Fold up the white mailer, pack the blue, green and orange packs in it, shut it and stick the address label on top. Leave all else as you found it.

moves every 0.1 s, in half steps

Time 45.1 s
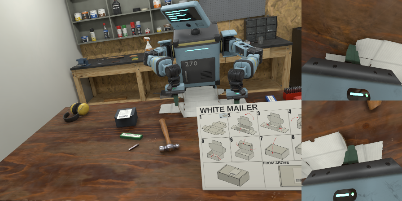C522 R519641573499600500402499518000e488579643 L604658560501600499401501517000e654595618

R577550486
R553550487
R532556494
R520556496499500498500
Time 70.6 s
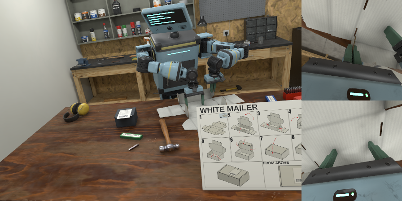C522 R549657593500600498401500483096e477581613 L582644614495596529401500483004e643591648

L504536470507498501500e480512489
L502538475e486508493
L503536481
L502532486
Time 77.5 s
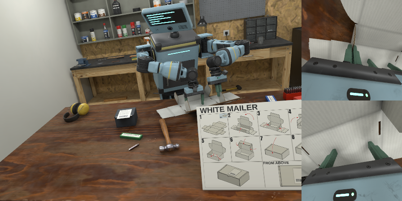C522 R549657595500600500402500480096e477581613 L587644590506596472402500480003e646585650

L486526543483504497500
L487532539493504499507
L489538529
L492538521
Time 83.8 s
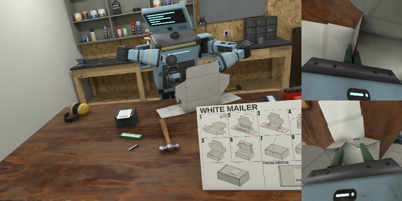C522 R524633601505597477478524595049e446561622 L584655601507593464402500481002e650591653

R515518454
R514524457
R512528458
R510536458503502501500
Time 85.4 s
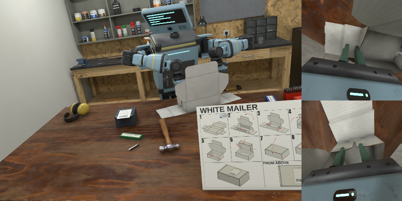C522 R528640590502600492477508597042e455568617 L596633607503598483402499480011e656580659

L595512536517498503500e559504564
L590528541516498502500e552512562
L588534540516498502500
L580532537514498502500
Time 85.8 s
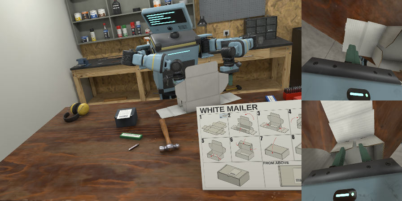C522 R528640590502600492477508597042e455568617 L615638617501600494402500478000e668582673

L568530531512498501500
L547522523509498500500
L529514511507500501500
L514506502
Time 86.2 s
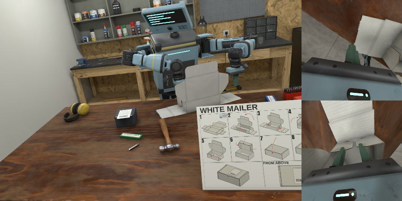C522 R528640590502600492477508597042e455568617 L624642621500600500403499478000e673584681

hold
hold
hold
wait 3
L499502494
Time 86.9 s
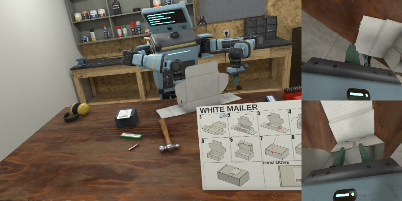C522 R528640590502600492477508597042e455568617 L624642621500600500403500478000e673584681

hold
hold
hold
L501540482500498500500
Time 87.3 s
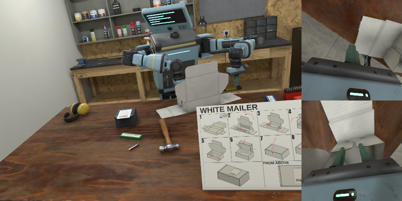C522 R528640590502600492477508597042e455568617 L624643621500600500403500478000e673584681

L500574470500496500500
L500574476
L501552488500498500500e494512492
L500534496
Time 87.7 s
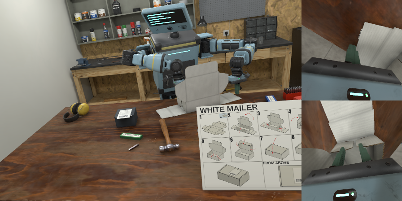C522 R528640590502600492477508597042e455568617 L624656617500600500403500475000e671589678

L498520496
L491512495
L486504493
L484500494
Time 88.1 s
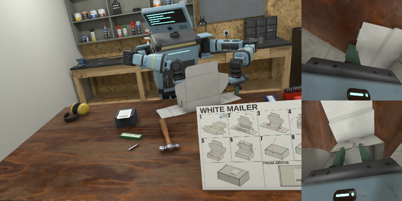C522 R528640590502600492477508597042e455568617 L623658617500600500403500475000e670590676

L489496496
L489488494
L489482494
L486474493
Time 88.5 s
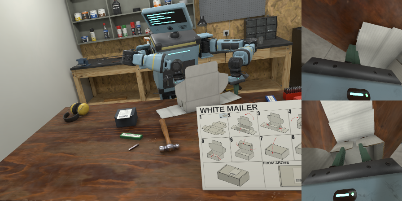C522 R529640590502600492477508597042e455568617 L623655617501600500403501475000e670589676

L482468493
L478464490
L474466490
L469468490
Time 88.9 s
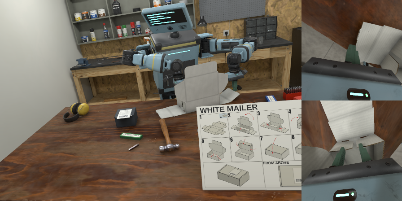C522 R529640590502600492478508597042e455568617 L619648616501600500403501475000e669587674

L465472489
L459478487
L455488487
L455500487
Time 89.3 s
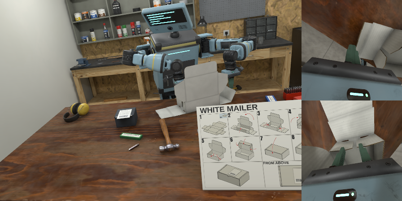C522 R529640590502600492478508597042e455568617 L612643614500600500403500475000e666584670

L459510487
L466514487
L466514489
L460494489e477490473
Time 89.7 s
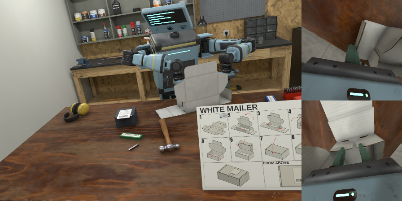C522 R529640590502600492478508597042e455568617 L606645612500600500403500476000e662586665

L455468487
L449458483
L447464484500500500520
L450474485
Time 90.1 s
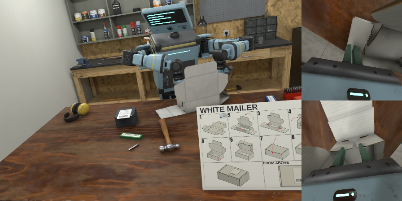C522 R529640590502600492477508597042e455568617 L595637610500600500403500475013e656582658

L454482485500500500534
L459492486
L459502487500500500520
L461512487
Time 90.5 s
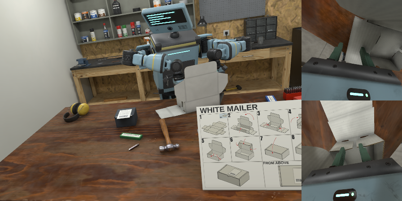C522 R529640590502600492478508597042e455568617 L587635608500600500403500475053e649581653

L461520487
L464528488
L466534489500500500493
L482538493
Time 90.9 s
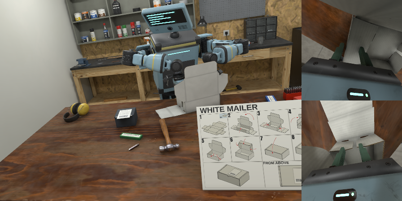C522 R529640590503600492478508597042e455568617 L579641606500600500403500475046e643583648

L498538496497500499488
L511538495485500496500
L515534493471500493485
L517524490456500489500e525496517
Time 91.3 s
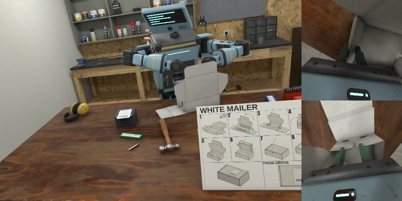C522 R529640590503600492477508597042e455568617 L580647605504599485403500476022e645586649

L518518487446500487486
L519522485445500485500
L516528486450500487500
L512532488471498493496
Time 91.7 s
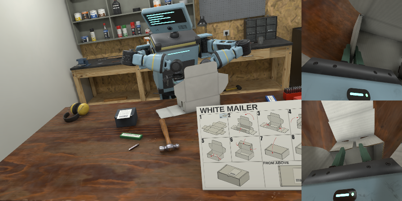C522 R528640589502600492478508597043e455568617 L582649604512585449403499477010e649586652

L509530491
L508534494501498497500
L508538494
L507542497
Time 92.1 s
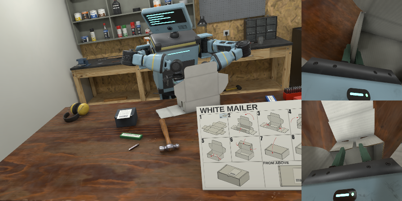C522 R528640589502600492478508597043e455568617 L583652603512584447403499477010e649588652

L507540497
L508542499
L507546497
L507542497
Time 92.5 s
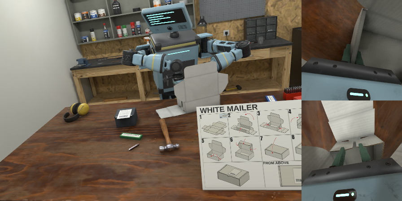C522 R528640590502600492478508597042e455568617 L583654603512585449403499476010e648589652

hold
hold
hold
R496494500503474503500 L508526494497498499497
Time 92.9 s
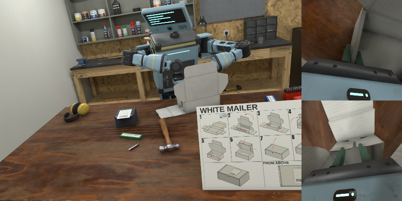C522 R528640590502600492476508597042e455568617 L582654604512586450403499476010e648589652

R489468500503450503460 L508516494
R475456498503438503460 L508512494
R456464495502438504461e461486515
R439482492503438501500e449496518 L506512495497498497500
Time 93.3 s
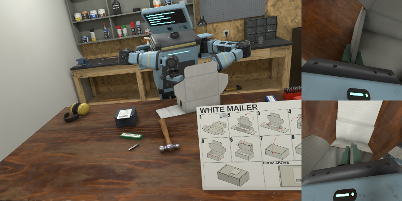C522 R523633589502600495441506580011e450566619 L583654604511586450403499476009e649590652

R431494492503438501500e442502522
R428502491503440501500
R429510492502440504500
R431520492502438504500
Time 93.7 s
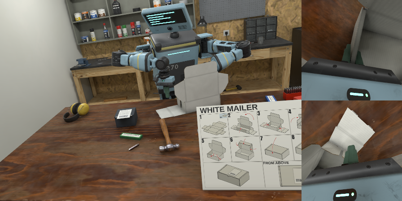C522 R505632587502600497409503541000e437568624 L583654604512586450403499476009e649589652

R432528491501438502500
R432532491503440501500
R432532491503440503500e461518522
R439530492502444504500e466510522
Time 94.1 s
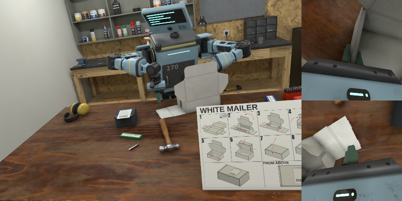C522 R493638586501600499400501503000e428573628 L583654604512586450403499476009e649589652

R448526492501452502500
R464520494501466502500
R479512496501480502500
R490506498500490500500
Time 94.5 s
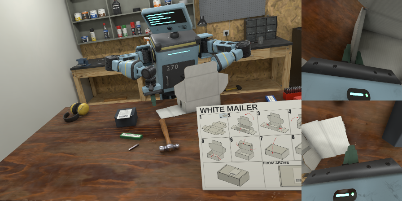C522 R484642585500600500403500476000e423574631 L583654604512586450403499476009e649589652

hold
hold
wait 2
R505540482500502500500
R507572471500504500500
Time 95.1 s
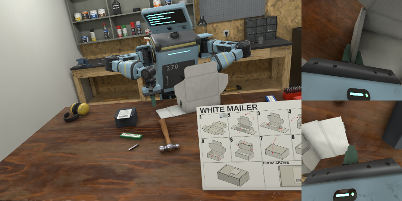C522 R484644583500600500403500476000e424576631 L583654604512586450403499476009e649589652

R505574478501504502500
R502552490
R501534497
R502522499
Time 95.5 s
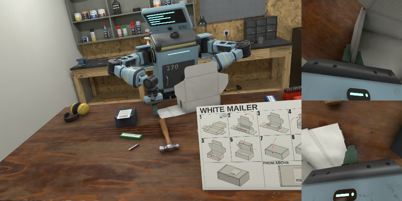C522 R485656581500600500403500477000e427581628 L583654604512586450403499476009e649589652

R509512500
R513506501
R516502502
R514498502
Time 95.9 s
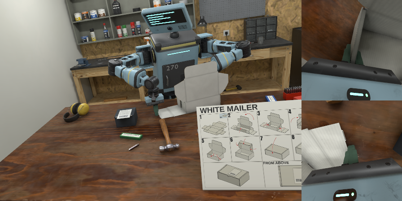C522 R486657581499600500403499478000e428582627 L583654604512586450403500476009e649589652

R509490500
R509482500e502486499
R512474501
R516468502
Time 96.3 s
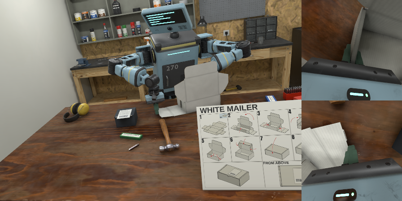C522 R487654581499600499403499478000e428579627 L583654604512586450403500476009e649589652

R521464504
R527466506
R529468507
R534472507
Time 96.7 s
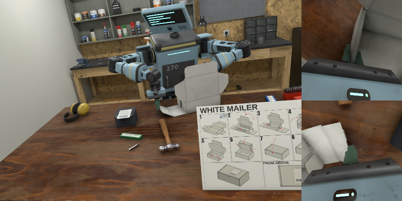C522 R490647582499600499403499478000e429576627 L583654604512586450403500476009e649589652

R541478508
R543488509
R543500509
R541510508
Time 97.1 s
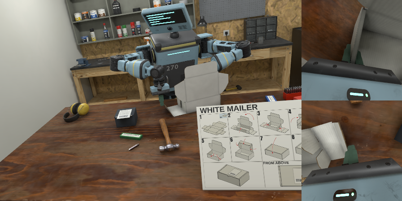C522 R498643584499600500403499477000e433575624 L583654604512586450403500476009e649589652

R536514506
R534514507e525500487
R538492507e526488489
R545468508
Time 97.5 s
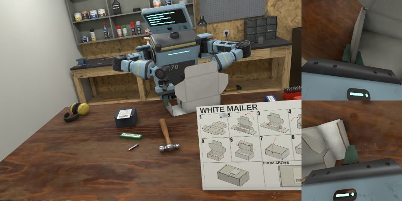C522 R505644586500600500403499477000e438574622 L583654604512586450403500476009e649590652

R552458508
R554464509502500499520
R550472508
R544482506500500500537
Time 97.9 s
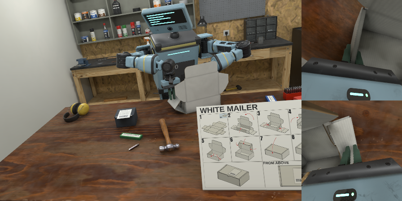C522 R515636588500600500403500478017e446571619 L583654604512586450403500476009e649590652

R543492507
R543502507500500500522
R540514506
R537520505
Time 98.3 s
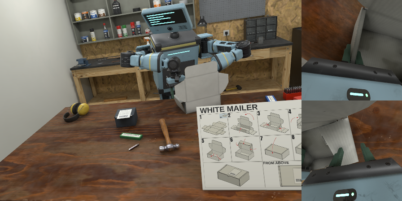C522 R524635590500600500403500478054e453570617 L583654604512586450403500476009e649590652

R537526505e529508491
R535532504500500500493e533506492
R519538503
R501540497497500499485
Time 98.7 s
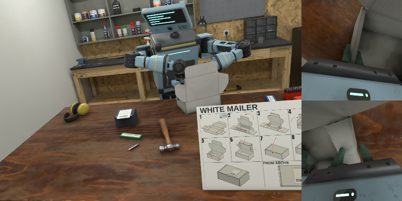C522 R531640591500600500403500477047e458572616 L583654604512586450403500476009e649589652

R490538493486500498500
R486534489469500494490
R486526484455500492490
R486518482445502489483
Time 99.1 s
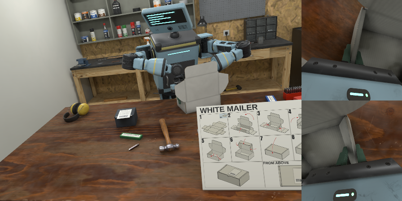C522 R529647590505598480403500477026e453573617 L583654604512586450403500476009e649589652

R484520479445502489500
R487524480452500491500
R490526483469502494500
R492530486
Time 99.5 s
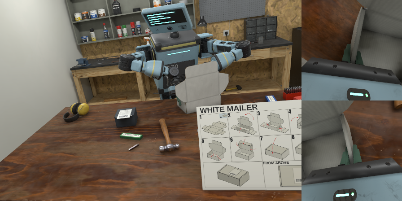C522 R528649588513585449403501476010e449575618 L583654603512586450403500475009e648589652

R491532489
R490534491
R490536493
R490538493
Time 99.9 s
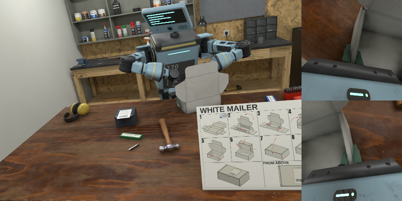C522 R529652588514584448403501476010e449577617 L583654603512586450403500475009e648589652

R490542493
R490544493
R490542493
hold
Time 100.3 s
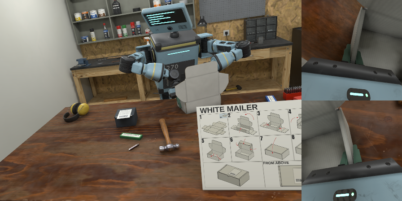C522 R528653588513585450403501476010e449578617 L583654603512586450403500475009e648589652

hold
hold
hold
R500504496500500500500 L500502496500500500500
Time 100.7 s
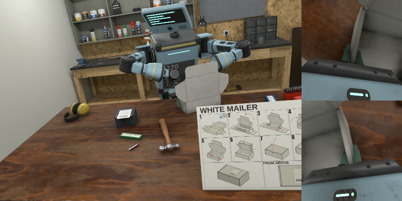C522 R528653588513586450403501476010e449578617 L583654603512586450403500475009e648589652

hold
R501502493
hold
hold
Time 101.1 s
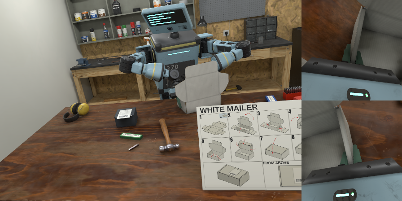C522 R528653588513587452403501476010e449578617 L583654603512586450403500476009e648589652

R500502500500500500500 L500500500500500500500
hold
hold
hold
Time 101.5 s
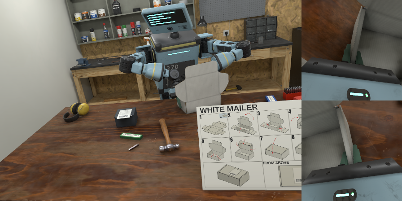C522 R528653588513587453403501476010e449577617 L583654603512586451403500476009e648589652

R499500498500500500512 L500502500500500500513
hold
hold
hold
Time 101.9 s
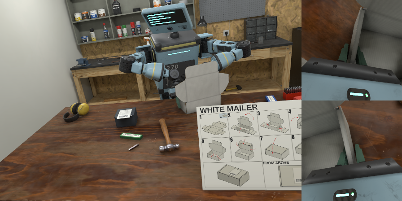C522 R528653588513587453403501476022e449577617 L583653603512586451403500476022e648589652

R500502500497502499500 L500502500
R495496498491504500500 L501486502496500500500
R491486500 L502466505
R494444501 L502444504
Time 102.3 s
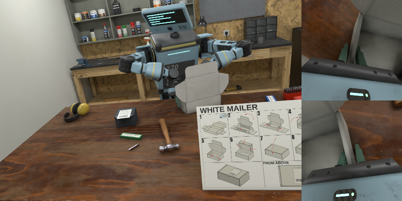C522 R527652588512585449403500477022e448577618 L583650604512585449403500476022e649587652

R496400500498500501500 L499432503499500498500
R486382498 L500426500
R470392496500504500538 L501430502
R432432491507530501500e456460528 L500438500
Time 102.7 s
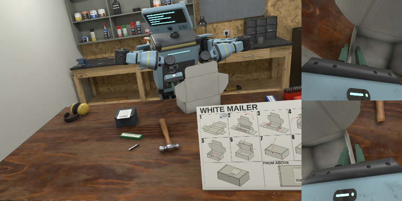C522 R522627587510585448402500481029e442565622 L583633604513585448403500476022e650579653

R395476485514560502500e459480525 L500450500
R376500483518578501500e460496522 L500472500
R376502481516582497500e456502524
R374508482515582495500e454510525
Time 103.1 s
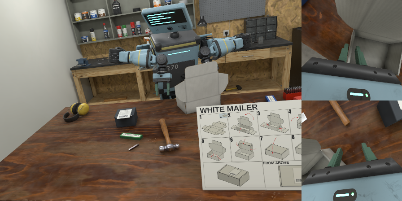C522 R496626583485591461407501536060e433563628 L583628604513585449403500476022e650575654

R374506482515582493500
R374502482514580492500
R374504482513580490500
R374506482512582488500
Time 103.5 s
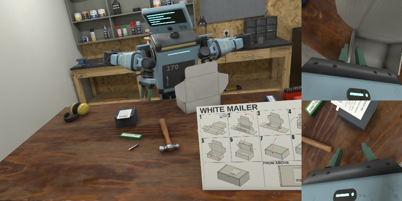C522 R469627579475595483444500583060e422567634 L583628604513585449403500476022e650575654

R374506482510582487500e458514534
R376504481505580487500
R376502481502580486500
R376504481502580484500
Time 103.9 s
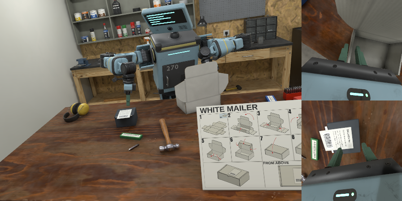C522 R442628574482598500501500600060e414571641 L583628604513585449403500476022e650575654

R374504482497580484500
R376504481495580485500
R374504482494580487500e487508515
R376504481491580489500e491504510
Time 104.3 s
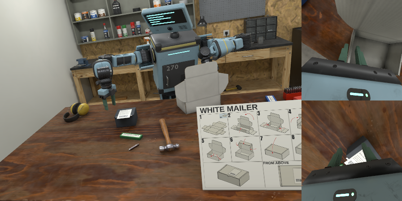C522 R415628570495600504558499582060e409574645 L583628604513585449403500476022e650576654

R380502481489576490500
R420502487493550494500
R471502493496520500500
hold
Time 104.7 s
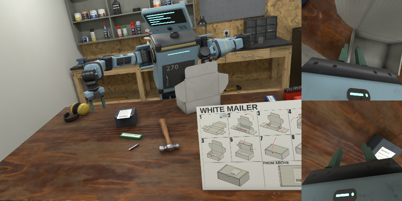C522 R401629568500600500580500560060e409575645 L583628604513585449403500476022e650576654

hold
R500500500500498500500
hold
R500500500 L498500501
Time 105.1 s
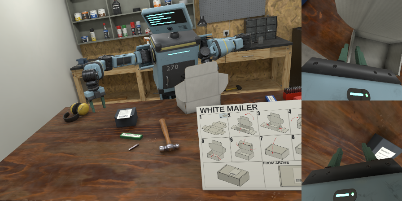C522 R401629568500600500580500561060e409575645 L583628604513585449403500476022e650575654

L499500503
hold
hold
hold
B500499503
